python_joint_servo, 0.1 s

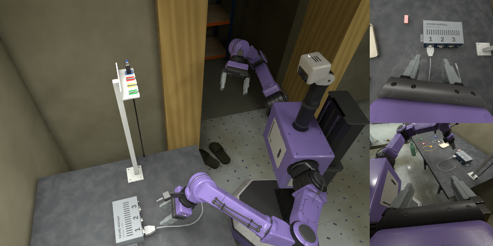R joints 144 76 87 120 131 77 -55, 336 -132 312, 18 87 -46, 97 -10 20, 94. L joints 121 61 78 90 58 88 7, 635 362 145, 62 5 -79, 7 -100 -1, 53. Torso joints 513. Camera 572 790 1057, -1 -69 -72, -100 2 0
right.servo_j([2.512, 1.331, 1.512, 2.089, 2.281, 1.339, -0.964])
right.gripper.move(0.094)
left.servo_j([2.119, 1.062, 1.367, 1.569, 1.020, 1.536, 0.130])
left.gripper.move(0.053)
torso.move(0.513)

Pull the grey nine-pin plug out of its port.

right.servo_j([2.512, 1.332, 1.512, 2.089, 2.282, 1.339, -0.965])
left.servo_j([2.032, 0.892, 1.328, 1.340, 1.048, 1.578, 0.162])
